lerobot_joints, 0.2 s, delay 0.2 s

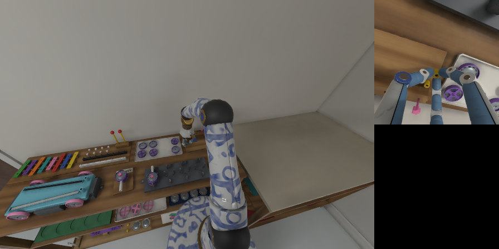R joints 6 37 10 93 -6 50 -74, 562 12 830, 0 2 -100, 19 98 2, 10, tips 0 -14 146, 12 7 146, -10 6 147. Torso joints 453. Base. Camera 22 132 1485, 73 -17 -66, -22 -98 0
{"j1.pos": 6.0, "j2.pos": 37.2, "j3.pos": 9.5, "j4.pos": 93.1, "j5.pos": -6.1, "j6.pos": 50.5, "j7.pos": -73.6, "grip.pos": 7, "thumb_x.pos": 0.0, "thumb_y.pos": -14.3, "thumb_z.pos": 146.2, "index_x.pos": 11.6, "index_y.pos": 6.6, "index_z.pos": 146.4, "middle_x.pos": -10.3, "middle_y.pos": 5.8, "middle_z.pos": 146.7, "t1.pos": 453.0, "forward.pos": 0.0, "left.pos": 0.0, "turn_left.pos": 0.0}

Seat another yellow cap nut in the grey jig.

{"j1.pos": -0.5, "j2.pos": 26.0, "j3.pos": 7.7, "j4.pos": 105.2, "j5.pos": -3.4, "j6.pos": 49.3, "j7.pos": -63.8, "grip.pos": 0, "thumb_x.pos": 0.0, "thumb_y.pos": -12.2, "thumb_z.pos": 144.7, "index_x.pos": 7.6, "index_y.pos": 5.2, "index_z.pos": 144.5, "middle_x.pos": -6.0, "middle_y.pos": 3.5, "middle_z.pos": 144.5, "t1.pos": 452.9, "forward.pos": 0.1, "left.pos": 0.1, "turn_left.pos": 0.0}
